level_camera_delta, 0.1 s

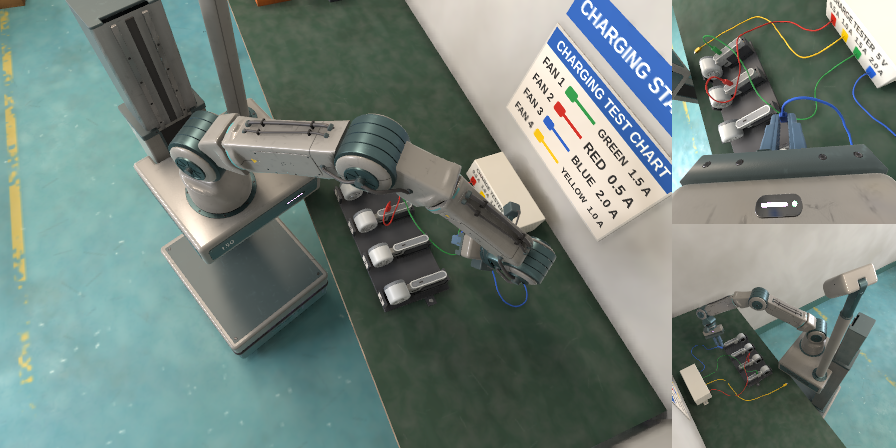R 335 865 383, -22 82 53, 97 25 0, 11. Base. Camera 991, 5 90 43, 100 -6 0

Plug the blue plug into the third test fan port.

R461506505514488493489 B500500500
